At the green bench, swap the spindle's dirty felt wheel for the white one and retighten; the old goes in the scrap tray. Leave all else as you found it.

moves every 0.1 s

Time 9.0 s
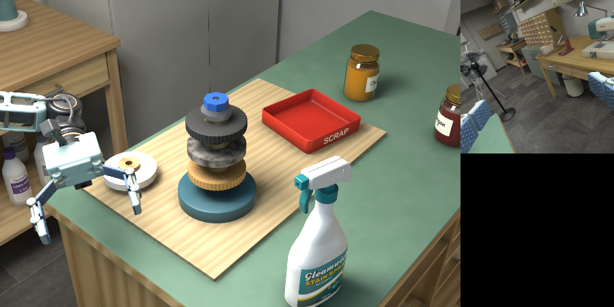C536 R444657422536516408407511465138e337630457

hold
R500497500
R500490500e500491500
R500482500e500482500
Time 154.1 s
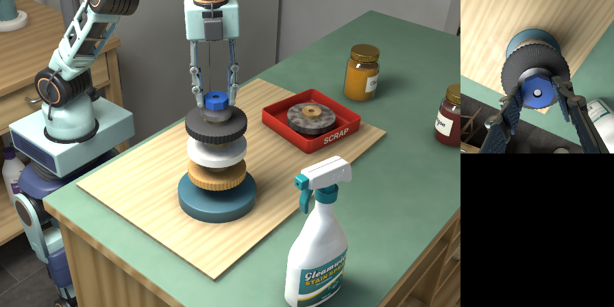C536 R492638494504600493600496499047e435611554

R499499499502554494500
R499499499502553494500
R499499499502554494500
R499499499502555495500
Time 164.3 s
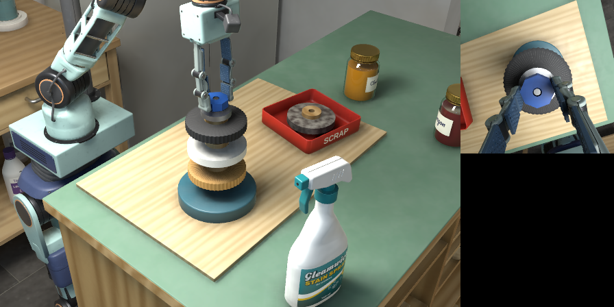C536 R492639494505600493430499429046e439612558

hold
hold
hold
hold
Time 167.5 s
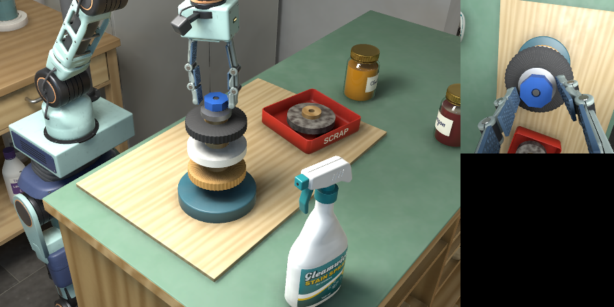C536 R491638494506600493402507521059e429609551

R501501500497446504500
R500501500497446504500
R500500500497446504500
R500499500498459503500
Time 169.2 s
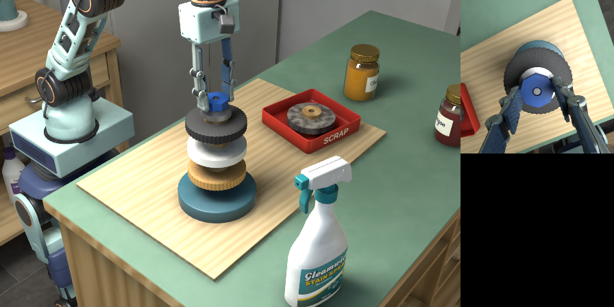C536 R492639494506600493422500437046e427609550

R500500499502522499500
R500500499503545497500
R499500499503554496500
R499500499503555495500
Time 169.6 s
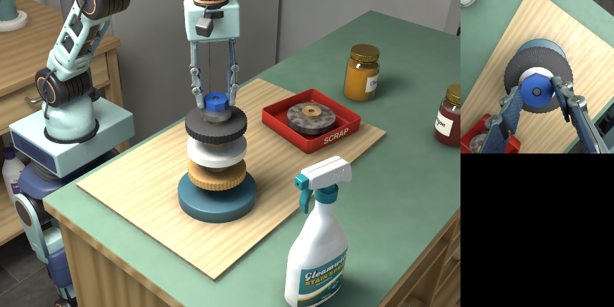C536 R492639494503600493400503495046e430610549

R499500499502554494500e500496508
R499500499502554494500
R499500499502554494500
R499500499501554494500
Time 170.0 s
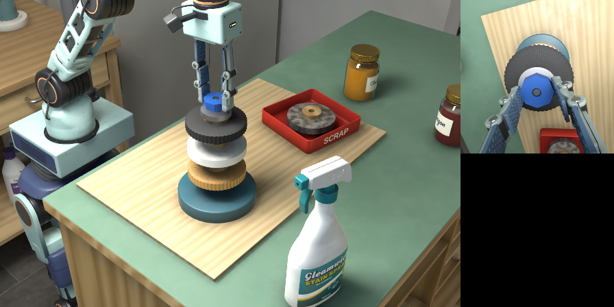C536 R492639494504600495422506562046e432611550

R499500500501554495500
R499500500501554495500
R499500500501554496500
R499500500501553496500
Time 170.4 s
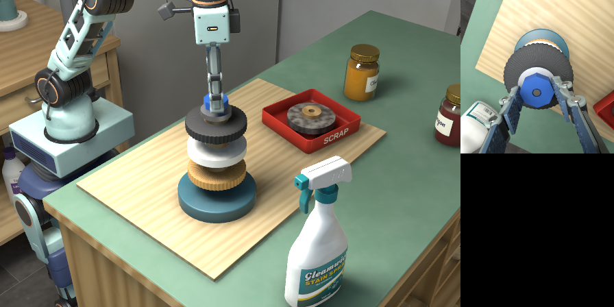C536 R492639494505600494499506600047e432610552

R499500500500486501500
hold
hold
hold
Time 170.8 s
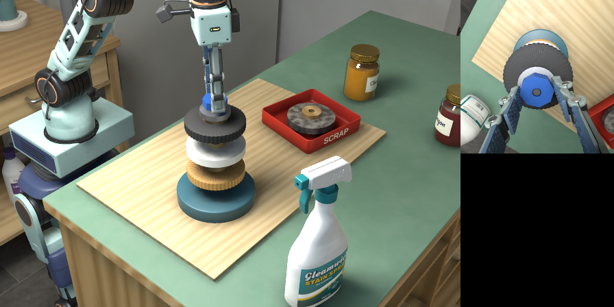C536 R492639494505600496479505598047e432611551

hold
R501500500498523498500
R501500499498546496500
R502501499499554496500
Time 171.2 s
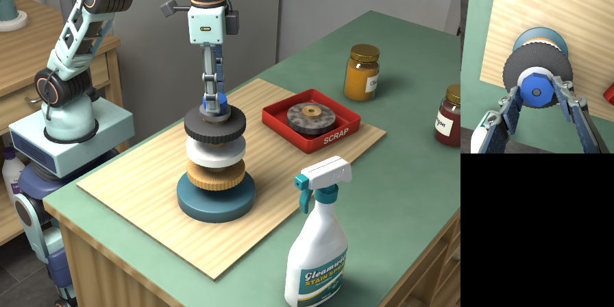C536 R492639494506600493521505598048e431609553

R501501499500552496500
R499500500500480501500
hold
hold
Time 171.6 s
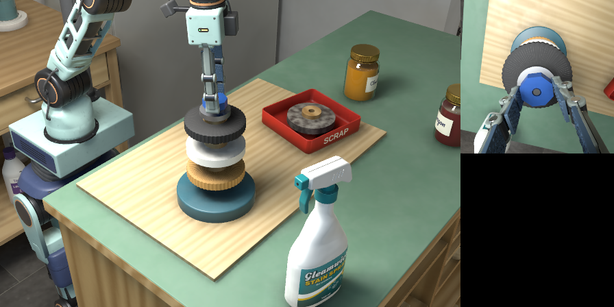C536 R492639494507600495514504599046e431609552

hold
hold
R500502500498505501500
R500504500499509501500
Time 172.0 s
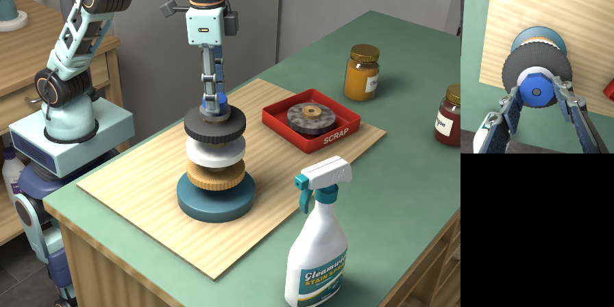C536 R492639494507600495518504598046e431609552

R500505500499511501500
R500505500499511501500
R500505500499508501500
hold
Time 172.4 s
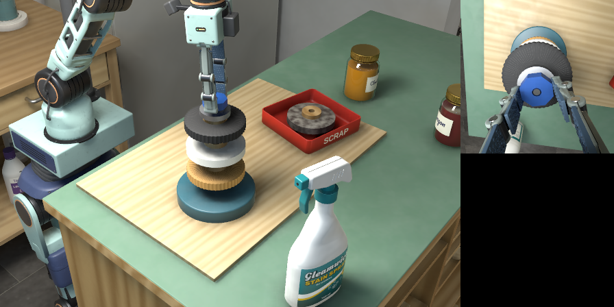C536 R492639494506600494529504596046e431609553

hold
R500505500500506500500
R500505500500510500500
R500505500500508500500
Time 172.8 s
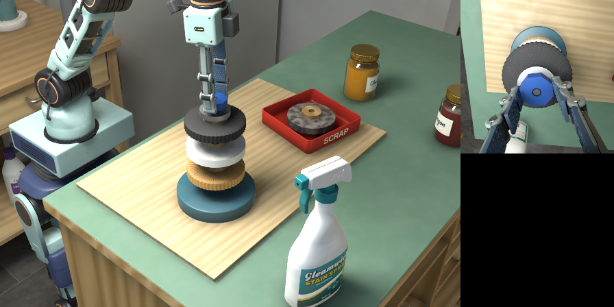C536 R492639494506600494536504593046e431609553

hold
hold
R500505500500507500500
R500505500500511500500
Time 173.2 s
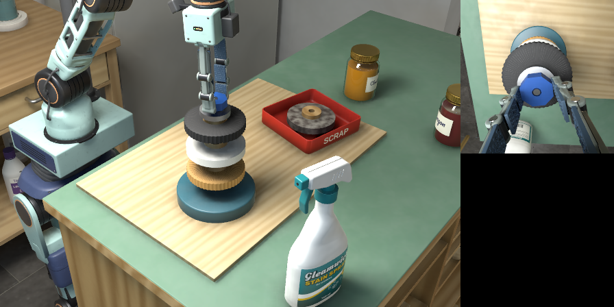C536 R492639494506600493541504591046e431609553

R500505500501508500500
hold
hold
R500505501501507499500
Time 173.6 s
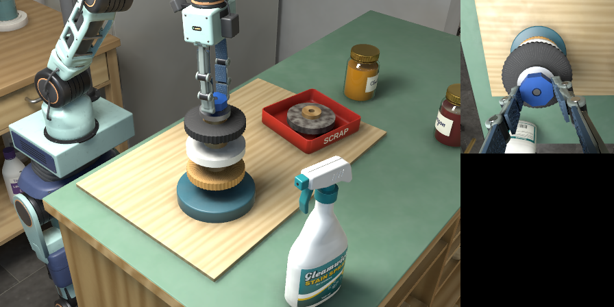C536 R492639494506600493545503589046e432609553

R500505501501511499500
R500505501501510500500
hold
hold
